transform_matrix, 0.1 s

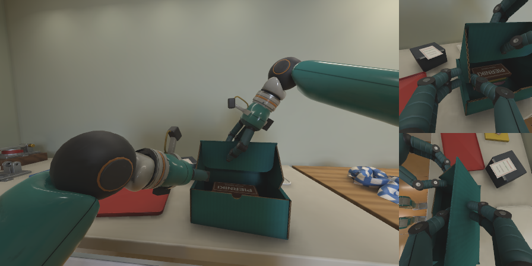R 578 -42 167, 15 52 -84, 99 -1 16, 23, tips 0 -27 145, 12 11 146, -12 14 146. L 532 52 122, 87 -33 -37, -37 -93 -3, 13, tips 0 15 145, 12 -15 147, -12 -14 146. Base. Camera 199 8 256, 99 9 -9, 9 -100 0
right matrix: -0.071 0.987 0.146 0.578 0.856 -0.014 0.516 -0.042 0.511 0.162 -0.844 0.167; gripper: 0.023; thumb: 0.000 -0.027 0.145; index: 0.012 0.011 0.146; middle: -0.012 0.014 0.146
left matrix: 0.334 -0.368 0.867 0.532 -0.165 -0.929 -0.331 0.052 0.928 -0.032 -0.371 0.122; gripper: 0.013; thumb: 0.000 0.015 0.145; index: 0.012 -0.015 0.147; middle: -0.012 -0.014 0.146
base: 0.000 0.000 0.000

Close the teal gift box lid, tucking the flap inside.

right matrix: -0.072 0.987 0.147 0.577 0.861 -0.013 0.509 -0.041 0.504 0.163 -0.848 0.164; gripper: 0.021; thumb: 0.000 -0.026 0.145; index: 0.012 0.012 0.147; middle: -0.012 0.011 0.147
left matrix: 0.332 -0.425 0.842 0.526 -0.185 -0.905 -0.383 0.084 0.925 -0.028 -0.379 0.133; gripper: 0.025; thumb: 0.000 0.021 0.145; index: 0.012 -0.021 0.147; middle: -0.012 -0.020 0.147
